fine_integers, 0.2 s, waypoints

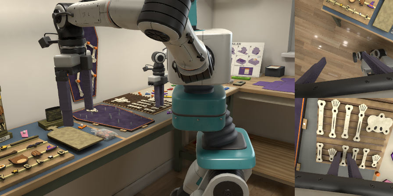R 256 -425 26, 0 0 -100, -51 -86 0, 23. L 360 362 237, 0 0 -100, 0 -100 0, 128. Base. Camera 31 1057 478, 19 -95 -27, -98 -18 -4
25573,-42538,2555,-30261,8308,32,2292,36033,36230,23721,31416,25,8,12800,0,0,0

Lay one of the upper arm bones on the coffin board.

25573,-42538,2355,-30264,8307,19,2292,36103,36305,23705,31417,18,5,12800,6,-2,-3
